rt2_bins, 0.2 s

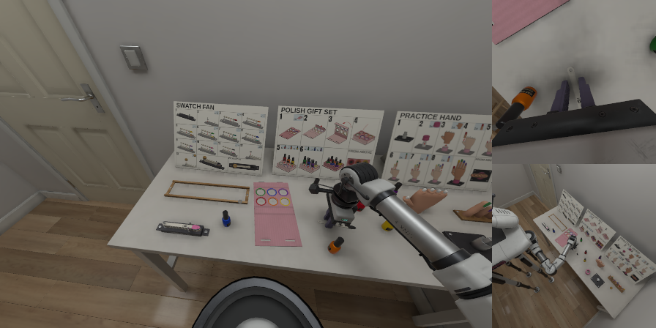R 585 -226 15, 0 0 -100, 100 -5 0, 19. Base. Camera 253 13 545, 73 11 -67, 15 -99 0

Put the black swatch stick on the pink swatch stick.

0 128 128 125 128 128 128 211 128 128 128
